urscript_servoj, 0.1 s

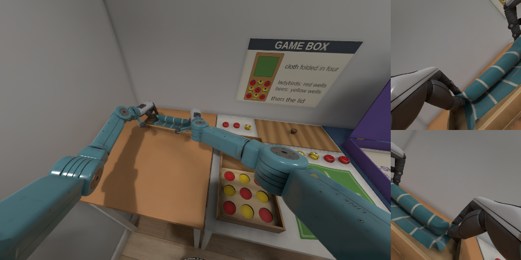R joints 78 -7 -86 43 -4 -42 99, 739 71 52, 53 21 -82, 85 -5 53, 0, tips 14 36 126, 17 50 125, 6 45 63. L joints 61 19 -13 44 64 -34 -45, 780 287 52, 49 -19 -85, -81 26 -52, 0, tips 16 -36 126, 20 -51 126, 6 -45 63. Torso joints 238. Base. Head 5 43. Camera 180 7 498, 73 6 -68, 8 -100 0
servoj([1.3612, -0.1251, -1.5076, 0.7506, -0.0679, -0.7352, 1.7246]) # right
rq_move(255) # right
set_thumb([0.014, 0.036, 0.126]) # right
set_index([0.017, 0.050, 0.125]) # right
set_middle([0.006, 0.045, 0.063]) # right
servoj([1.0700, 0.3273, -0.2282, 0.7667, 1.1252, -0.5953, -0.7842]) # left
rq_move(255) # left
set_thumb([0.016, -0.036, 0.126]) # left
set_index([0.020, -0.051, 0.126]) # left
set_middle([0.006, -0.045, 0.063]) # left
set_torso([0.238])
set_base([0.000, 0.000, 0.0000])
set_head([0.0830, 0.7423])

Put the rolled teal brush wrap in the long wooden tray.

servoj([1.3404, -0.1620, -1.5039, 0.6559, -0.0861, -0.6770, 1.7411]) # right
set_thumb([0.017, 0.055, 0.120]) # right
set_index([0.020, 0.034, 0.119]) # right
servoj([1.0877, 0.3043, -0.2179, 0.6797, 1.1767, -0.5681, -0.8848]) # left
set_thumb([0.016, -0.053, 0.120]) # left
set_index([0.020, -0.034, 0.119]) # left
set_middle([0.006, -0.044, 0.063]) # left
set_base([0.000, 0.000, -0.0002])
set_head([0.0842, 0.7422])
